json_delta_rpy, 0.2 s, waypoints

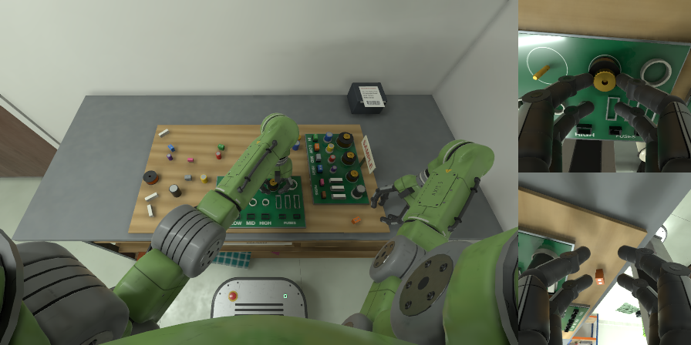R 353 -378 62, -12 32 -94, -93 -36 0, 29, tips 18 -23 147, 18 22 146, -18 22 146, -18 -23 146. L 440 -49 53, -7 0 -100, 5 -100 0, 23, tips 19 19 147, 18 -20 147, -18 -20 147, -18 20 147. Base. Head 0 60. Camera 99 -2 738, 50 0 -87, 0 -100 0

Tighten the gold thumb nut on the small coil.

{"right": {"position": {"x": 0.2, "y": -0.1, "z": -0.2}, "thumb": {"thumb_x": 0.0, "thumb_y": -0.2, "thumb_z": 0.1}, "index": {"index_x": 0.0, "index_y": 0.3, "index_z": 0.1}, "middle": {"middle_x": 0.0, "middle_y": 0.3, "middle_z": 0.1}, "ring": {"ring_x": 0.0, "ring_y": -0.3, "ring_z": 0.1}}, "left": {"position": {"x": -0.1, "y": 0.1, "z": 0.4}, "rotation": {"roll": 0.1, "pitch": 0.1, "yaw": -3.0}, "grip": 0.05, "thumb": {"thumb_x": 0.0, "thumb_y": -4.0, "thumb_z": -2.0}, "index": {"index_x": 0.0, "index_y": 5.0, "index_z": -2.0}, "middle": {"middle_x": 0.0, "middle_y": 5.0, "middle_z": -2.0}, "ring": {"ring_x": 0.0, "ring_y": -5.0, "ring_z": -2.0}}, "base": {"forward": 0.0, "left": 0.1, "turn_left": 0.0}}
